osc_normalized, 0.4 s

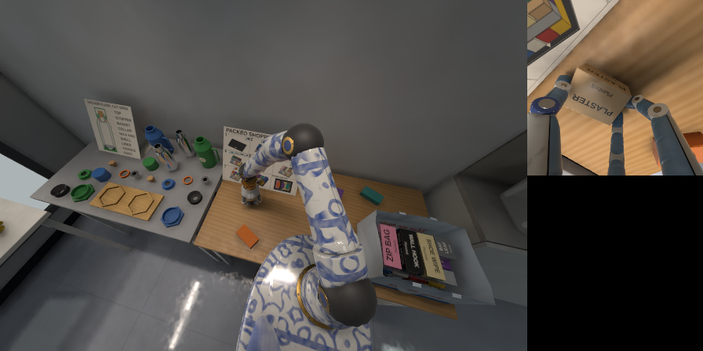R 386 332 29, 0 0 -100, -93 -36 0, 60, tips 0 -76 149, 15 13 149, -14 13 149. Base. Camera 9 169 847, 55 14 -83, 26 -97 0

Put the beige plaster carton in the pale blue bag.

[-0.001, 0.000, 0.022, 0.000, 0.000, 0.000, 0.36, 0.000, 0.017, 0.000, 0.009, 0.002, 0.002, -0.009, 0.000, 0.005, 0.000, 0.000, 0.000]
